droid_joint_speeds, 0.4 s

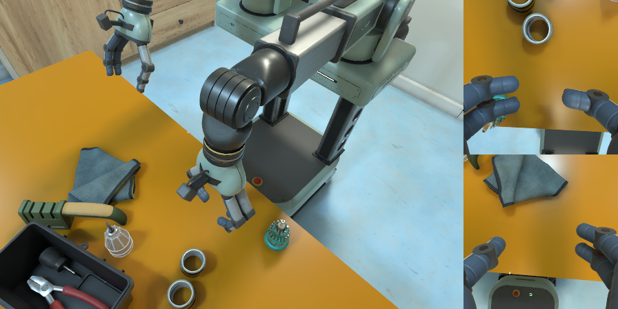R joints -7 104 43 1 -79 90, 599 -105 194, 42 6 -90, 12 -99 -1, 75, tips 0 -47 146, 12 45 147, -12 45 147. L joints 9 98 179 0 -91 81, 667 265 143, 12 2 -99, 0 -100 -2, 40, tips 0 29 130, 12 -28 131, -12 -28 131. Torso joints 534. Camera 846 456 629, -47 -42 -78, -71 71 5

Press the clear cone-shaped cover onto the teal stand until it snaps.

[0.00, 0.00, 0.001, 0.00, -0.01, 0.00, 0.40, 0.000, 0.000, 0.000, 0.000, 0.000, 0.000, 0.000, 0.000, 0.000, -0.35, -0.06, 0.091, -0.28, 0.41, 0.82, 0.68, 0.000, 0.000, 0.000, 0.000, 0.000, 0.000, 0.000, 0.000, 0.000, 0.000]
